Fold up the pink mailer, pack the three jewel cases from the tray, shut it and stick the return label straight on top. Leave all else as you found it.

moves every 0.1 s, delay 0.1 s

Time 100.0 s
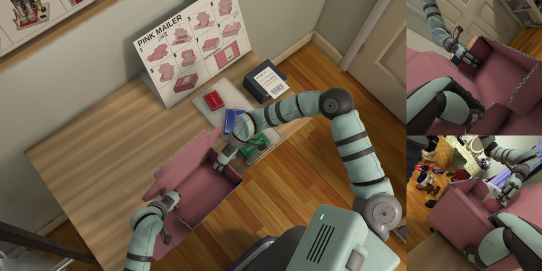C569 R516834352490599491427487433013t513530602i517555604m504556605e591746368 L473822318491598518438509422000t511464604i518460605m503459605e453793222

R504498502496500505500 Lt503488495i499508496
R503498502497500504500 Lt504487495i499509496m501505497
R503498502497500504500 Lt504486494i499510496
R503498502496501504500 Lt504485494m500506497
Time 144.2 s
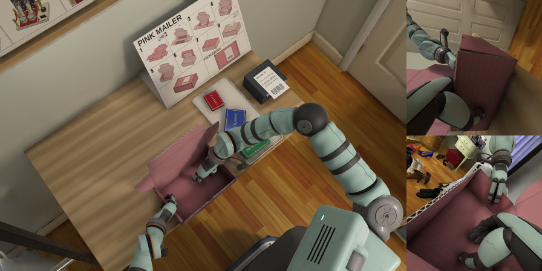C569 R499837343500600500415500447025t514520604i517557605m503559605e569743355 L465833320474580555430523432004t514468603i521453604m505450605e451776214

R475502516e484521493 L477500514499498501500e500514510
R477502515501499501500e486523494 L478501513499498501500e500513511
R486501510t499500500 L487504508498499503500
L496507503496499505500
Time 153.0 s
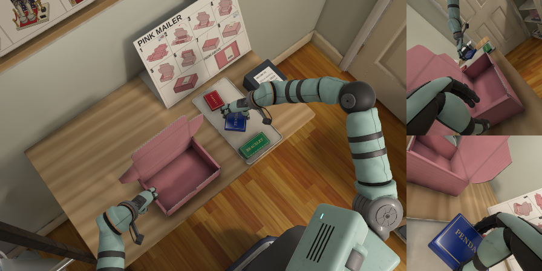C569 R527823394500600500401500511071t512496605i518580606m503580605e600732365 L456812314506599508445510417032t513483605i518439606m504439605e450761221

R482480465500483499500e496497497
R477485462499483500500
R471490463499485500500
R467494464500487500500
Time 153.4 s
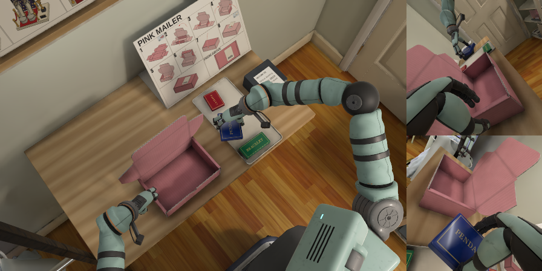C569 R520813380500600500401500486071t512496605i518580606m503580605e599728362 L456812314506600508445510417032t513483605i518439606m504439605e450761221

R465498465500488501500
R464498466499488501500
R464498467499489500500
R464499468500489501500
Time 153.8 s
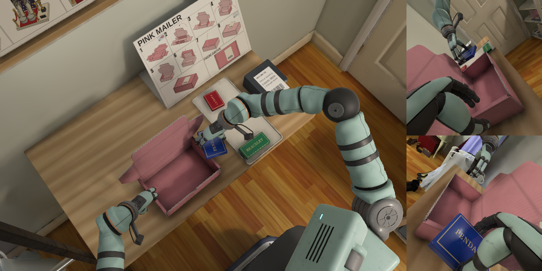C569 R503812364501600500405501467071t512496605i518580606m503580605e585730359 L456812314506599508445510417032t513483605i518439606m504439605e450761221

R464499467500489501500
R465498467500489501500
R465498467500489501500t502518502
R465500468500489501500
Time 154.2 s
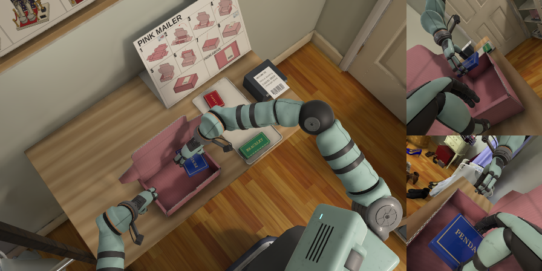C569 R487812350501600500413501451071t512496605i518580606m503580605e570736352 L456812314506600508445510417032t513483605i518439606m504439605e450761221

R470506472500491501500
R476514478500493501500
R485528486500496501500
R493538492500498501500
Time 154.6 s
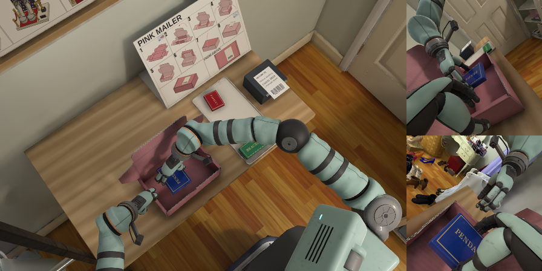C569 R472816337501600500421501439071t513496605i518580606m503580605e557747343 L456812314506599508445510417032t513483605i518439606m504439605e450761221

R497538496
R499532498t499518502
R501522499
R502513500
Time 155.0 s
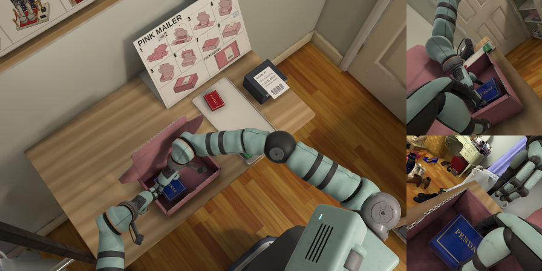C569 R469833335501600500422501438071t513496605i518580606m503580605e552760341 L456812314506600508445510417032t513483605i518439606m504439605e450761221

R503506500
hold
hold
R502498500
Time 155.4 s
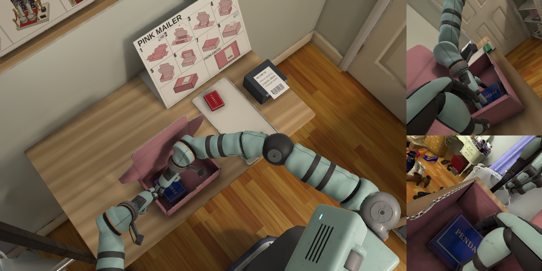C569 R469837335500600500422500438071t512496605i518580606m503580605e552763341 L456812314506599508445510417032t513483605i518439606m504439605e450761221

hold
Re496500494
Rt500511502i499492501m500495500
Rt500503500i500498500m500499500
Rt500499500i500501500m500501500
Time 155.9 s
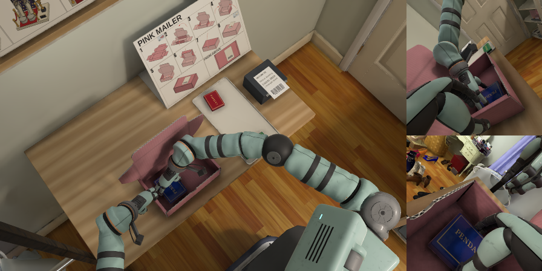C569 R469837335500600500422500438071t512496605i518580606m503580605e551762340 L456812314506599508445510417032t513483605i518439606m504439605e450761221

Ri500502500m500502500
Rt500499500i500502500m500502500
Rt500499500i500502500m500503500
Rt500497499i500506499m500507500
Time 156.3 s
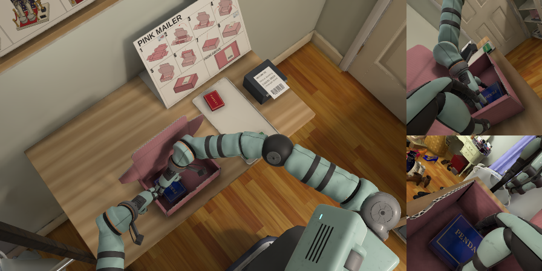C569 R469837335501600500422500438076t512494604i518582606m503582605e551762340 L456812314506599508445510417032t513483605i518439606m504439605e450761221

hold
Rt500497499i500504499
hold
hold
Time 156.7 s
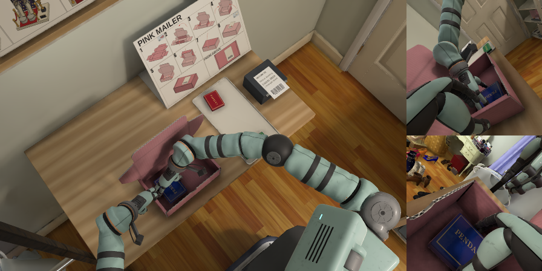C569 R469837335501600500422500438080t512490603i518589604m503589605e551762340 L456812314506599508445510417032t513483605i518439606m504439605e450761221

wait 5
R502491500
R503471500e505485504
R505454501500501500500
R508451503500502500500
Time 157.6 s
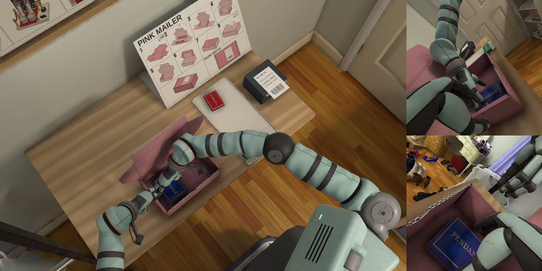C569 R469831335500600500422500438080t512490603i518589604m503589605e553758341 L456812314506599508445510417032t513483605i518439606m504439605e450761221

R515457506500506500500
R527471511500512500500
R538484516499518500500
R545492520499522500500
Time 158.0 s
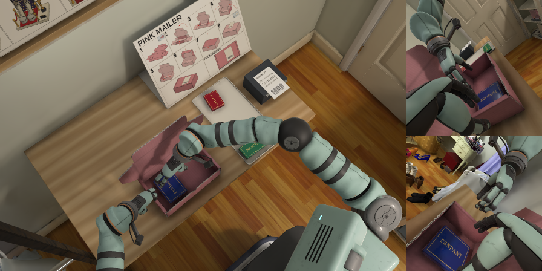C569 R476814338500600501416500447080t512490603i518589604m503589605e561740345 L456812314506599508445510417032t513483605i518439606m504439605e450761221

R549497521500524499500
R550499521500524499500
R550499521500525499500
R550499522500525499500
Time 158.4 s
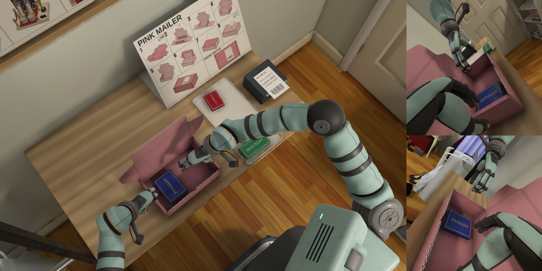C569 R496812347499600500402499480080t512490603i518589604m503589605e577723348 L456812314506599508445510417032t513483605i518439606m504439605e450761221

R545498520500522499500
R532499514500516499500
R520500509500510499500e508495500
R515500508501507499500e510499505
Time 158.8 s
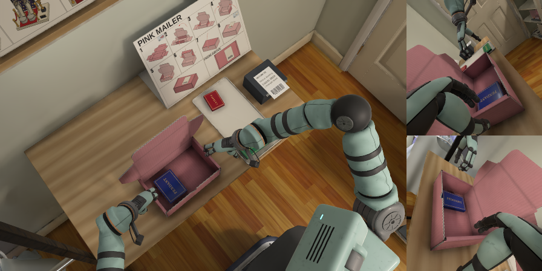C569 R515812355499600499401499512080t512490603i518589604m503589605e587714346 L456812314506599508445510417032t513483605i518439606m504439605e450761221

R515499507501507499500e511501507
R516499506500507499500e511500506
R516499506500507499500
R520501508500511500500
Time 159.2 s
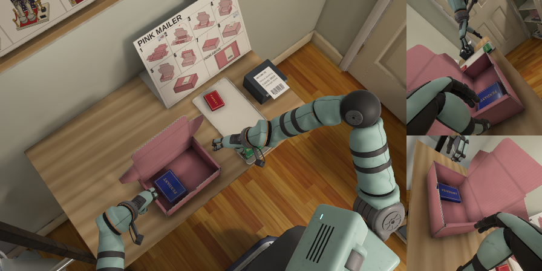C569 R521812358500600500403500523080t512490603i518589604m503589605e593714349 L456812314506599508445510417032t513483605i518439606m504439605e450761221

R530503514500518500500e528508516
R536507518500523500500e535517523
R533513518500526500500e532526527
R528518518500528500500e522532526
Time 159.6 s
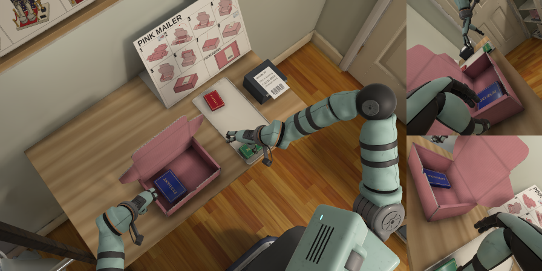C569 R533814364500600500412500547080t512490603i518589604m503589605e606718356 L456812314506599508445510417032t513483605i518439606m504439605e450761221

R524522517500528499500e514536524
R518520514501523500500e507530518
R509510507501512500500e500515508
Re498504502
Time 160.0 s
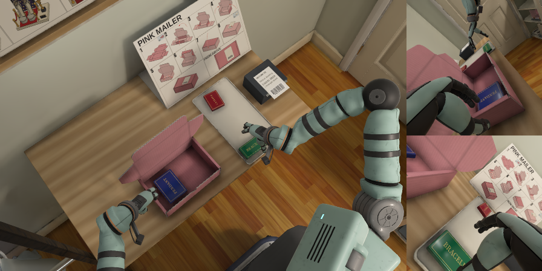C569 R543824372500600500437500578080t512490603i518589604m503589605e614731366 L456812314506600508445510417032t513483605i518439606m504439605e450761221

hold
hold
hold
hold
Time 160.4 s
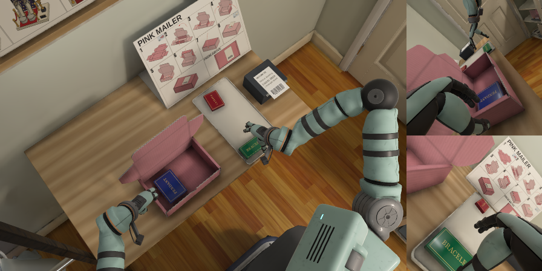C569 R544824372500600500439500579080t512490603i518589604m503589605e614732367 L456812314506599508445510417032t513483605i518439606m504439605e450761221

hold
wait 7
R503509499t500505501i500496501m500499500e499513506
R504519498t500509501i500492501m500493500e500523511
R503519499m500490500
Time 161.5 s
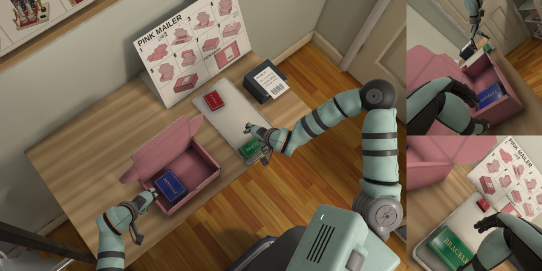C569 R544827372500600500439500579080t512492604i518586605m503588605e614734368 L456812314506599508445510417032t513483605i518439606m504439605e450761221

R502515500t500506500i500495500m500495500
R502512499i500497500m500495500
R502510499t500505501i500497501m500499500
R501505499t501500500i500499500m500498500
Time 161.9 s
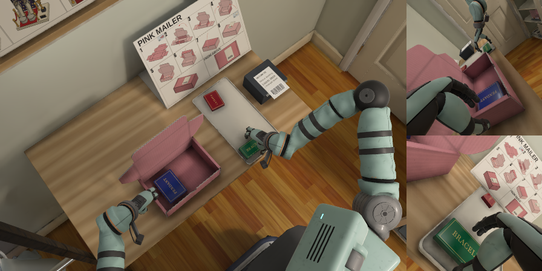C569 R544834372500600500439500579067t512500604i517579605m503580605e613741371 L456812314506600508445510417032t513483605i518439606m504439605e450761221

Rt500499500
hold
Rt500499500
Rt500503500i500498500m500497500
Rt500505500i500495500m500495500
Rm500495500
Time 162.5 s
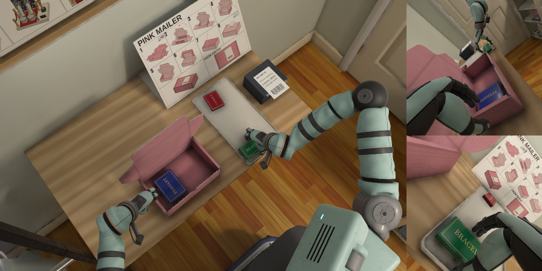C569 R544835372500600500439500579063t513501605i517577605m503578605e612742371 L456812314506599508445510417032t513483605i518439606m504439605e450761221

Rt500505500i500495500m500495500
Rt500505500i500495500m500495500
Ri500495500m500495500
Rt500504500i500495500m500495500
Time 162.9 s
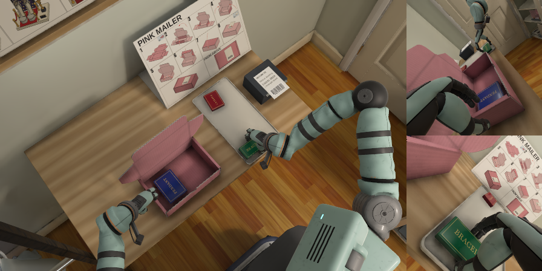C569 R544835372500600500439500579051t513507605i517571605m503571605e612742371 L456812314506599508445510417032t513483605i518439606m504439605e450761221

Rt500504500i500495500m500495500
Rt500499500i501500500m500498500
Rt500507500i500496500
Rt501515499i500492499m500497499
Rt501521497i499488498m500494498
R501497500
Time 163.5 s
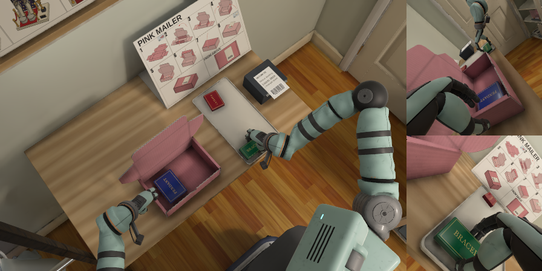C569 R544835372500600500439500579045t513510605i518568605m503568605e612742371 L456812314506599508445510417032t513483605i518439606m504439605e450761221

R501487500t501520497i500487498m500492499e506497499
R501475499e514494498
R501465499e515485494
R499461498500497500500
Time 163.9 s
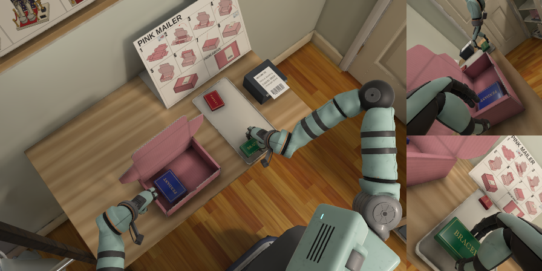C569 R544828372500600500439500579045t513510605i518567605m503568605e616741370 L456812314506599508445510417032t513483605i518439606m504439605e450761221

R494467493500489500500
R489477489500482500500
R486485488500477500500
R483488488500474500500
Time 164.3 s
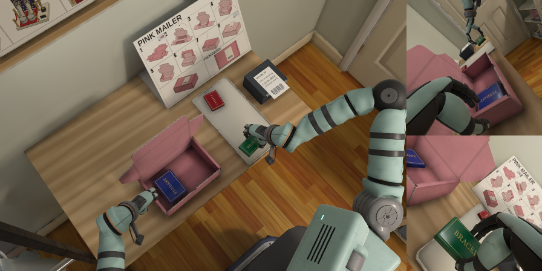C569 R541816368500600500424500566045t513510605i518567605m503568606e621734367 L456812314506599508445510417032t513483605i518439606m504439605e450761221

R480491487500474500500
R476493486500474500500e482494498
R472495487499473500500
R468496488499473500500
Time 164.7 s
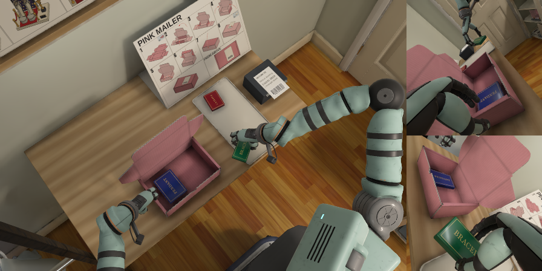C569 R531813363501600500405501530045t513510605i518567605m503568606e617732366 L456812314506600508445510417032t513483605i518439606m504439605e450761221

R464497489500474501500
R461499489500474501500
R460499489500474501500
R461499489500474501500
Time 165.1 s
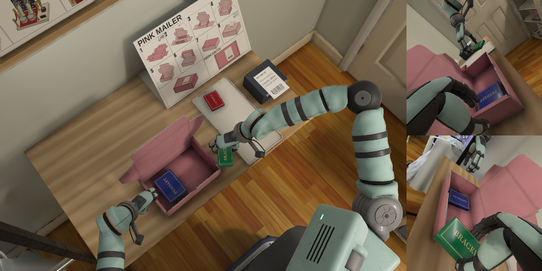C569 R514812358501600501401501490045t513510605i518567605m503568606e604734367 L456812314506599508445510417032t513483605i518439606m504439605e450761221

R462500488499473501500
R463501488499474501500
R466505489500477501500
R471512490500481501500
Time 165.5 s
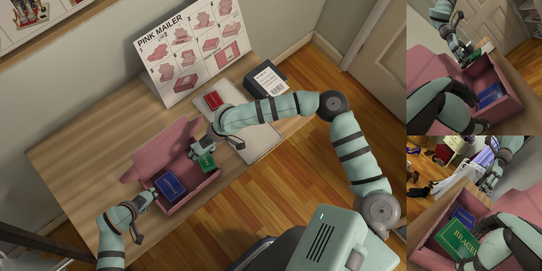C569 R496813353501600500412501452045t513510605i518567605m503568606e589752369 L456812314506600508445510417032t513483605i518439606m504439605e450761221

R481525492500488501500e471530490
R491536495500494501500e481527492
R497537497
R499533498
